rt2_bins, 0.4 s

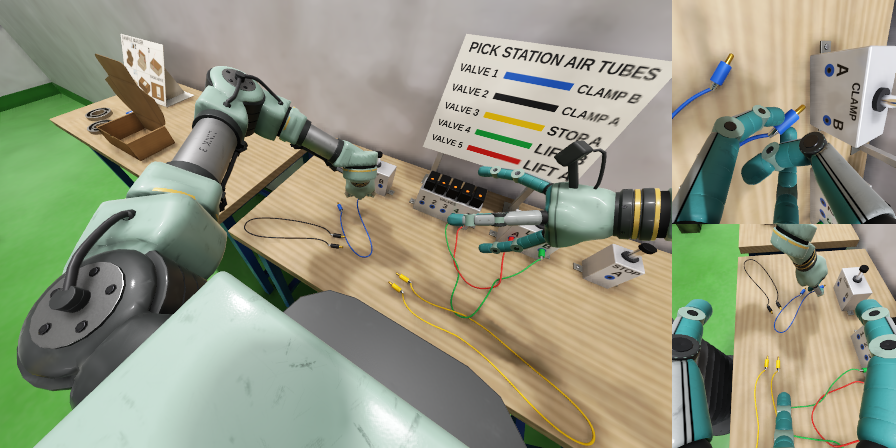R 436 -30 317, 9 81 -58, 83 -38 -40, 142, tips 0 -82 147, 71 41 147, -71 41 147. L 599 270 84, 49 19 -85, 73 44 52, 19, tips 0 -28 102, 12 -1 146, -12 -1 145. Base. Head 33 52. Camera 90 41 613, 52 33 -79, 54 -84 0

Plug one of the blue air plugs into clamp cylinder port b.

0 128 128 128 128 128 128 0 128 128 128 128 128 128 128 128 128 134 123 131 124 126 109 248 128 128 128 128 128 128 128 128 128 128 128 128 128 128
